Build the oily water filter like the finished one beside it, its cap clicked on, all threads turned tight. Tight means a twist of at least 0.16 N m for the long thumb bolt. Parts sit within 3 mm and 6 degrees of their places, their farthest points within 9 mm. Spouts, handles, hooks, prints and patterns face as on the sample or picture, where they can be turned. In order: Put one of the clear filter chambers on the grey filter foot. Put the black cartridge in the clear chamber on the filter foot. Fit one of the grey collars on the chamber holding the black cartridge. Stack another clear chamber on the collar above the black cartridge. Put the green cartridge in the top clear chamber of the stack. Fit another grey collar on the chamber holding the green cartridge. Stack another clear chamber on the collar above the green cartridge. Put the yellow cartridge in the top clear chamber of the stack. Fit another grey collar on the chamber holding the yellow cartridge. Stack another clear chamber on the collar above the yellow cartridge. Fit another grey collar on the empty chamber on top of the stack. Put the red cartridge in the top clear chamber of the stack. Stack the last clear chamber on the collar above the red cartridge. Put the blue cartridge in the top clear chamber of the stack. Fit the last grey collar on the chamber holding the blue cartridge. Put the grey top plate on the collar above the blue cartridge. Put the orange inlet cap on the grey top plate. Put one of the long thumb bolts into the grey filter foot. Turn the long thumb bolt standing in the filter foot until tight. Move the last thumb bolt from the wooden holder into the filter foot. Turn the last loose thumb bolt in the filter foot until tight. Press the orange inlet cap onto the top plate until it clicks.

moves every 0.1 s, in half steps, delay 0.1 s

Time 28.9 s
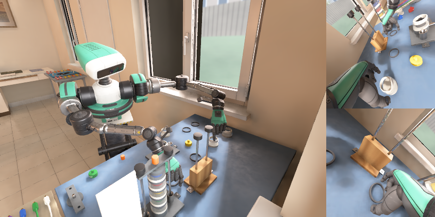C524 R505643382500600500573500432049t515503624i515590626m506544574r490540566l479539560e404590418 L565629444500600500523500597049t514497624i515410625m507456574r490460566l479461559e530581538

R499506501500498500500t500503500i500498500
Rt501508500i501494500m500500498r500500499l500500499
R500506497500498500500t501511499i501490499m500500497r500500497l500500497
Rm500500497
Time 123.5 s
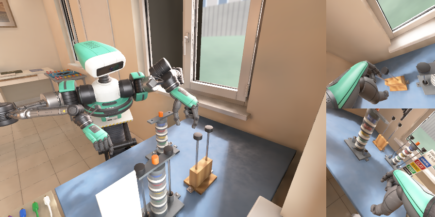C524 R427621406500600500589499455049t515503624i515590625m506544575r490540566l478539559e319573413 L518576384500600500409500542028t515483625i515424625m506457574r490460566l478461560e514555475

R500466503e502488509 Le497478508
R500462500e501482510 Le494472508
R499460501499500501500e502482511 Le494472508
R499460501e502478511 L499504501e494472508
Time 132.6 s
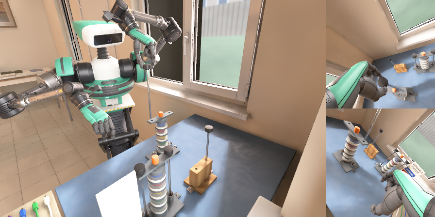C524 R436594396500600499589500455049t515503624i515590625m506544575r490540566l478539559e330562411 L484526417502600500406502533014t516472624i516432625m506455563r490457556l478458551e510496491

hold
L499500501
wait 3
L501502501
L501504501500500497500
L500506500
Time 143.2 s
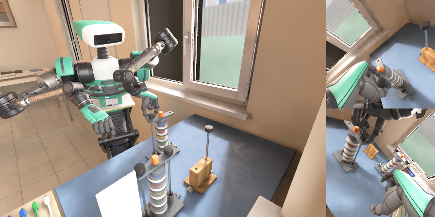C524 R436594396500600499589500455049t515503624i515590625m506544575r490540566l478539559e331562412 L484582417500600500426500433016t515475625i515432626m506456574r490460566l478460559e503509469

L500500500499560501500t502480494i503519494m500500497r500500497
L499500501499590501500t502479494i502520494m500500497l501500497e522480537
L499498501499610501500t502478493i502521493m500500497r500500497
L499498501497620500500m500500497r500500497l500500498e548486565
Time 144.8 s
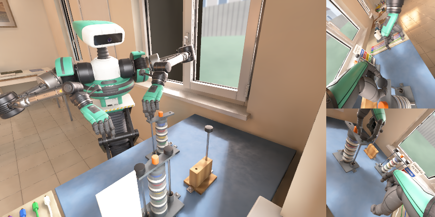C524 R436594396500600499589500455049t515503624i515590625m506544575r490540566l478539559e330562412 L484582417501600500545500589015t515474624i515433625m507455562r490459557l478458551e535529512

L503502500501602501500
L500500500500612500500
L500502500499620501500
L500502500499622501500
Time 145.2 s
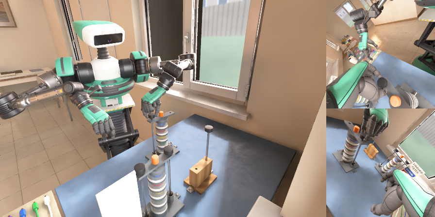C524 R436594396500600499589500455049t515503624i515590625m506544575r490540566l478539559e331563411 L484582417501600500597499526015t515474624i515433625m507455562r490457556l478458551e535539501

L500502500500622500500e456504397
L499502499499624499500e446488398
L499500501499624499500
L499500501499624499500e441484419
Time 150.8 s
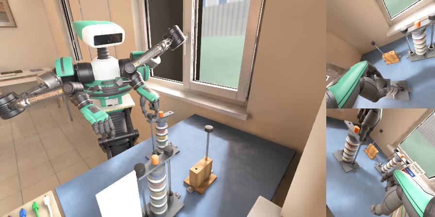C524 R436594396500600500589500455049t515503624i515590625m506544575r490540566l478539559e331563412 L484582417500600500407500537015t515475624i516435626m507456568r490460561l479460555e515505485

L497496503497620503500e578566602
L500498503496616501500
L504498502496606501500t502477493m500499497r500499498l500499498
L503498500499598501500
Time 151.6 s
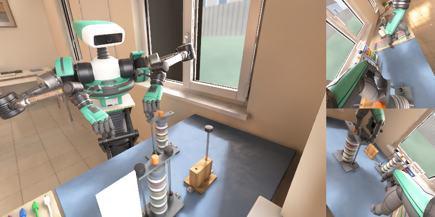C524 R436594396500600499589500455049t515503624i515590625m506544575r490540566l478539559e331563412 L484582417502600500534500594015t515475624i516435626m507455563r490458556l478458551e535527513

L506502500501598501500
L501502499500606500500
L501502499500614500500
L500500500499618501500e475508407
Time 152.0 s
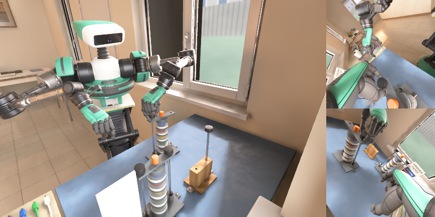C524 R436594396500600499589500455049t515503624i515590625m506544575r490540566l478539559e331563412 L484583417501600500592499540015t515475624i516434626m507455563r490458556l478458551e535534505

L500500500499620501500
L500500500500620500500
L499502501500620500500e447502400
L499502501499620499500t504478493r500499500
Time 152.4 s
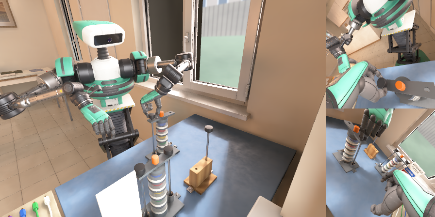C524 R436594396500600499589500455049t515503624i515590625m506544575r490540566l478539559e331563411 L484583417499600500591501458015t515475624i516434626m507455563r490458556l478458551e529536485

L500500500499620499500e443492425
L500500500500606497500e446476441
L500500500500586497500t502482495i502519494e455458462
L501500501500552497500t500493498i500508498e471462480
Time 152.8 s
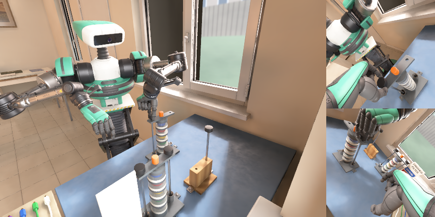C524 R436594396500600499589500455049t515503624i515590625m506544575r490540566l478539559e331563411 L484583417499600500534500406015t516474624i516434626m507455563r490457556l478458551e518534470

Re499496499 Lt499500500i501500500
Lt499501500i501499500
L501500499499496499500t500502500i501498500
L500502500500476500500t500502500i500498500
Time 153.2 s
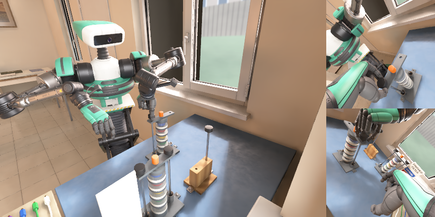C524 R436594396500600499589500455049t515503624i515590625m506544575r490540566l478539559e331562411 L484583417500600501519501402018t515476624i516432626m507455563r490457556l478458551e514529468

L499498501500448500500t500504500i500495500m500500501r500501500
L501498501500416500500t500505500i500494499m500501505r500500503l500500503e535504536
L503498500500394500500t500503500m500502507r500502505l501502505
L503498500500382500500i499498499m500502507r500501504l501503504e554498572
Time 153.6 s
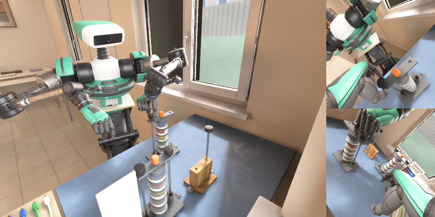C524 R436594396500600500589500455049t515503624i515590625m506544575r490540566l478539559e330562411 L484583417500600500550500414023t515480624i516427626m507456564r490458557l478458552e518530471

L501498501501378501500i499500500m499500506r500503504l501502504
Re500498500 L499496501501378501500m499499504r500502504l500501504e551494599
L499496501500380500500l500500503
L500496500499380501500m500500502r500500502e534488604
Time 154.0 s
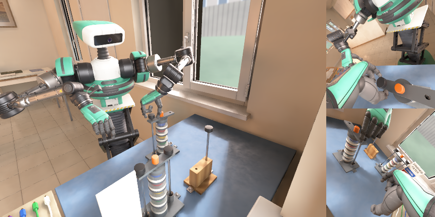C524 R436594396500600500589500455049t515503624i515590625m506544575r490540566l478539559e330562411 L484583417501600501600499491025t515481624i515426625m506457573r490461564l478461558e529530488

L500498500499380501500r500499501
L499496501499388501500r500499501
L496496501499400501500r500499501e505476565
L496496501499408501500
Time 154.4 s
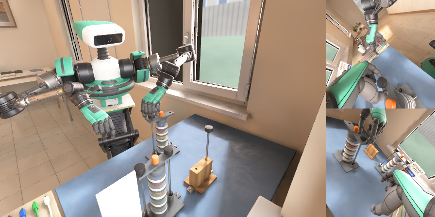C524 R436594396500600500589500455049t515503624i515590625m506544575r490540566l478539559e330562411 L484583417501600501574499567025t515481624i515426625m506457574r490460565l478461559e534528507

L496498501500414503500
L496500501501416501500e498490510
L497500500503414500500e503512489
L500500500503406500500e503522468
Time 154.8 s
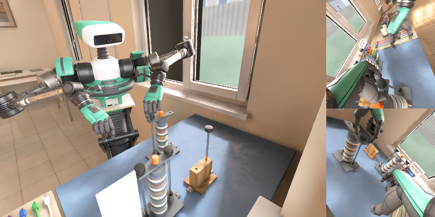C524 R436594396500600499589500455049t515503624i515590625m506544575r490540566l478539559e330562411 L484583417500600501522499598025t515481624i515426625m506457574r490460566l478461559e533523513

L501500499501398499500e493502444
L500500497501388499500
L499500499501382499500
L499500499503380497500e445456391
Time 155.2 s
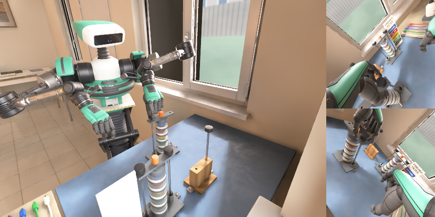C524 R436594396500600499589500455049t515503624i515590625m506544575r490540566l478539559e330562411 L484583417499600500450500586025t515481624i515426625m506457574r490460566l478461559e532523503

L500502497504378499500e433456393
L501500499504378499500e430464404
L501500501504378499500e431480414
L500500503504378499500e424472428
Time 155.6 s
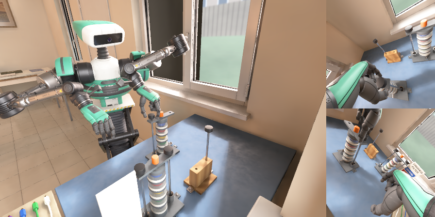C524 R436594396500600499589500455049t515503624i515590625m506544575r490540566l478539559e330562411 L484583417499600499402500519025t515481624i515426625m506457574r490460566l478461559e520515482

L500500500504380499500e425466444
L500498500504398499500e436472458
L500500500503420500500e459488472
L500500500500454500500
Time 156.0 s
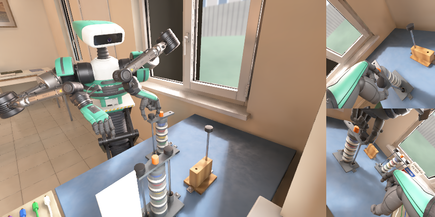C524 R436594396500600499589500455049t515503624i515590625m506544575r490540566l478539559e330562411 L484583417500600500417500445025t515481624i515426625m506457574r490460566l478461559e506510471

hold
hold
hold
L499498501t500498500i500502500
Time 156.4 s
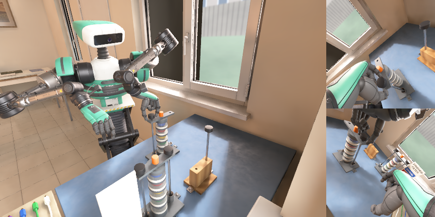C524 R436594396500600499589500455049t515503624i515590625m506544575r490540566l478539559e330562411 L484583417500600500425500434025t515481624i515426625m506457574r490460566l478461559e504509469

L500498503t500492500i500508500
L501498501500502500500t499489500i500511500
L501500501500506500500t499489500i500510500
L500500500500530500500t500496499i501505499m500500499
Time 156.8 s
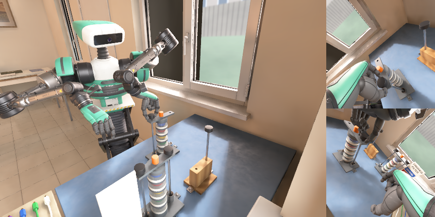C524 R436594396500600499589500455049t515503624i515590625m506544575r490540566l478539559e330562411 L484583417500600500424500435016t515475625i515432626m506457574r490460566l478461559e504509469

L499500501500560500500t502489497i502512496m500500497r500500497l501500498
L499500501499590501500t503481494i503520493e524484535
L499500501499610501500t502480494m500500497r500500497l501500497
L499498501499618501500t502478494i503520494m500500497r500500497e548486565
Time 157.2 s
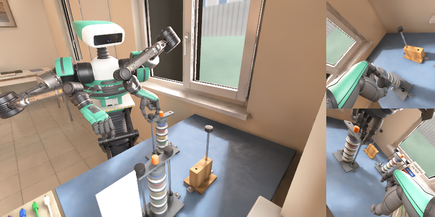C524 R436594396500600500589500455049t515503624i515590625m506544575r490540566l478539559e330562411 L484583417500600500403500477014t515474624i515433625m506457572r490460563l479461557e507507473

L499498501497620500500m500500497l501500498
L499498501497620500500m500500497r500500497l500500498e566510588
L499498501499622501500
L499498501499622501500m500500497r500499497l500500498
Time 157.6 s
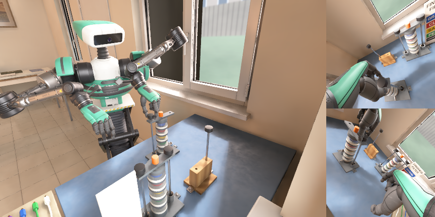C524 R436594396500600500589500455049t515503624i515590625m506544575r490540566l478539559e330562411 L484583417500600500419500559014t515474624i516433625m506457568r490460560l479461555e518507488

L500496503497618503500
L501496501496610501500t502479493m500500497r500499498l500499498
L503498500496602501500
L503498500499594501500m500499498r499499498
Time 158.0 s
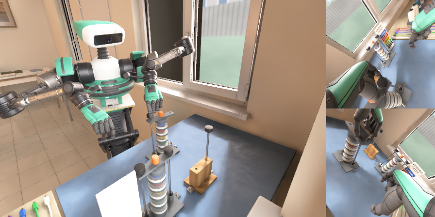C524 R436594396500600499589500455049t515503624i515590625m506544575r490540566l478539559e330562411 L484583417501600500488500599014t515474624i516433625m506457565r490459558l479460553e531519507

L503498497500590503500
L503498497499588501500m500499499r500499499l500499499e514548504
L504500499499592501500e514564482
Re500502500 L506502500500596500500e508564464
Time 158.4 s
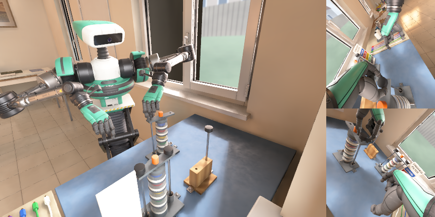C524 R436594396500600499589500455049t515503624i515590625m506544575r490540566l478539559e330562411 L484583417501600500551500586014t515474624i516433625m506456563r490458556l478459551e535528513

L504502499500602500500
L501502499500612500500
L500502500500618500500
L500502500500622500500e467508398
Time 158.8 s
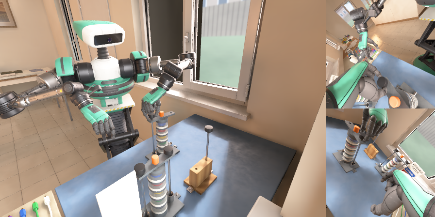C524 R436594396500600499589500455049t515503624i515590625m506544575r490540566l478539559e330562411 L484583417500600500596500527014t515473624i516433625m506455563r490458556l478459551e535538502

L500500500500622500500
L500500500500622500500e449492401
L499500501499622499500e444486411
L499500501499622499500e441482419
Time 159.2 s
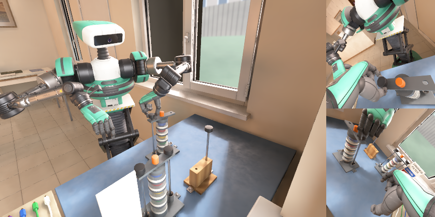C524 R436594396500600499589500455049t515503624i515590625m506544575r490540566l478539559e331562411 L484583417499600500583501444014t515473624i516432626m506455563r490458556l478459551e527539482

L499502501499612499500e445472436
L500502500500594497500e454460458
L503502500500566497500t502489498i501512497e467462476
L503500500500534497500t500499500i500501500
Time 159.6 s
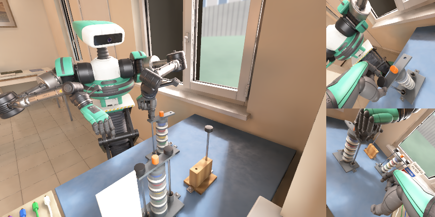C524 R436594396500600499589500455049t515503624i515590625m506544575r490540566l478539559e331562411 L484583417499600500524500403014t515473624i516432626m506455563r490458556l478459551e517533469

Lt500501500i500499500
L501502501500500500500t500501500i500498500
L501502501500484500500t500502500i500498500
L501500501500458500500t500502500i500498500e514500512
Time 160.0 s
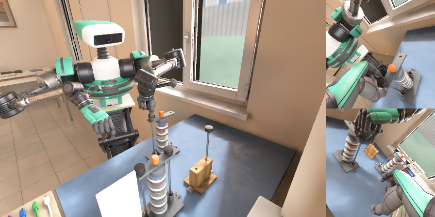C524 R436594396500600499589500455049t515503624i515590625m506544575r490540566l478539559e330562411 L484583417500600500516500401017t515475624i515430626m506455563r490458556l478459551e515531467

L500498500501428499500t500506500i500496500m500501504r500501502l500501502
L503498500500402500500t500505500m500501507r500502506l500501503e539498543
L501500501500386500500m500501507
L501498501500380500500m500500506l501501505
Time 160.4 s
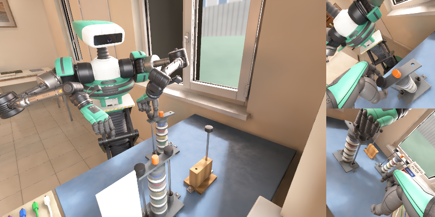C524 R436594396500600500589500455049t515503624i515590625m506544575r490540566l478539559e330562411 L484583417500600500566500425024t515480624i515426626m506457568r490459560l478460553e519531473

L500496500500380500500m500500504r500500502e555498591
L500494500499380501500m500500503r500500502l501501504
L500496500499380501500r500500502e540492604
L499498501500380503500r500500502l500500502
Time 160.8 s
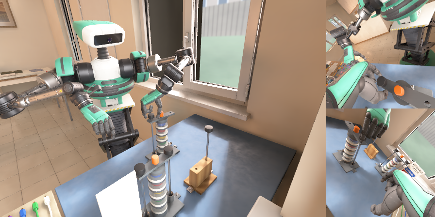C524 R436594396500600500589500455049t515503624i515590625m506544575r490540566l478539559e330562411 L484583417501600500600499500025t515481624i515426626m506457573r490460563l479461558e530531490

L499496501500386503500r500500502e519486590
L499496501499396501500
L497496500499406501500e501474555
L496498501500412500500
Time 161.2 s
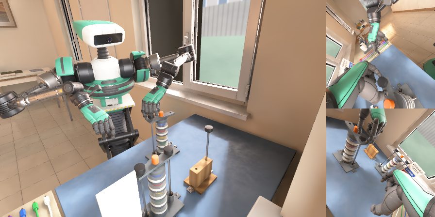C524 R436594396500600499589500455049t515503624i515590625m506544575r490540566l478539559e330562411 L484583417500600501570499571025t515481624i515426626m506457574r490460566l479461560e535528508

L496498501501414501500
L496498501501414501500e498492504
L499500501501410499500e504514483
L500502500501402499500e499514457
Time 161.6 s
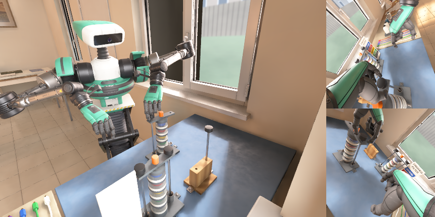C524 R436594396500600499589500455049t515503624i515590625m506544575r490540566l478539559e330562411 L484583417500600501516499599025t515481624i515425626m506457574r490460566l479461560e534524513

L500500497501394499500
L500500497503386500500
L500500497503382500500
L499500499503380497500e439454391
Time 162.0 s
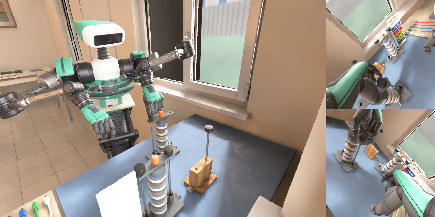C524 R436594396500600499589500455049t515503624i515590625m506544575r490540566l478539559e331562411 L484583417499600500443499582025t515481624i515426626m506457574r490460566l479461560e531522501

L500502500504378499500e426454394
L500500500504378499500
L500502500504378499500e434486417
L499502501504378499500e427476431
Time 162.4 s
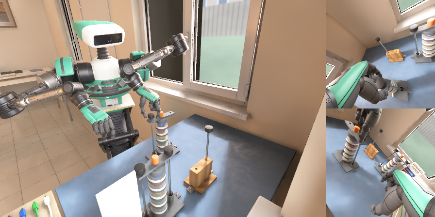C524 R436594396500600499589500455049t515503624i515590625m506544575r490540566l478539559e331562411 L484583417499600499401499511025t515481624i515426626m506457574r490460566l479461560e519515481

L500500500504390499500e435472451
L500498500503410500500e446476467
L500498503503442500500e463480482
L500498500500474500500
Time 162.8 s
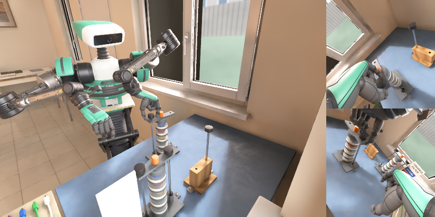C524 R436594396500600499589500455049t515503624i515590625m506544575r490540566l478539559e331562411 L484583417500600500418500443025t515481624i515426626m506457574r490460566l479461560e506510470

L500500500500494500500
hold
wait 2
L500498503t500497500i499505499
Lt501491500i500510499
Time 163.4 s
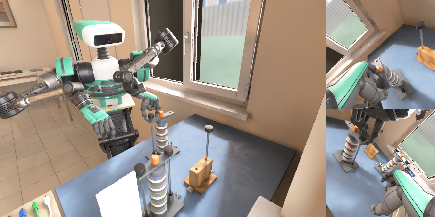C524 R436594396500600499589500455049t515503624i515590625m506544575r490540566l478539559e330562411 L484583417500600500421500438025t515481624i515426626m506457574r490460566l479461560e504509469

L500498503500502500500t500488500i500512500
L499500501500508500500t500498500i500503500
L500500500500532500500t501486496i502514496m500500498r500500498l500500498
L500500500500560500500t503474490i505526489m500500497r500500497
